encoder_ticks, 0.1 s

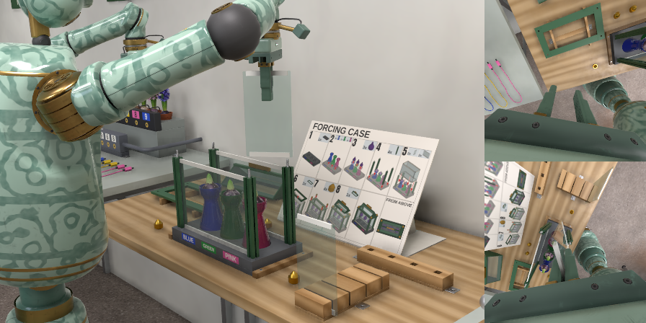R joints 123 37 -96 91 -112 125 55, 485 -194 408, -1 0 -100, -69 -72 0, 2. L joints 119 76 -91 108 155 -139 67, 402 409 366, 0 0 -100, -34 -94 0, 34. Torso joints 340. Base. Camera -182 -1353 600, 45 86 -24, 88 -47 -5
3453,2474,959,3087,774,3467,2674,2,3405,2908,1015,3273,3812,471,2810,34,340,0,0,2048

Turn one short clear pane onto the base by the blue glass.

3444,2398,987,3076,792,3455,2649,0,3406,2909,1015,3273,3813,471,2810,34,339,0,0,2048
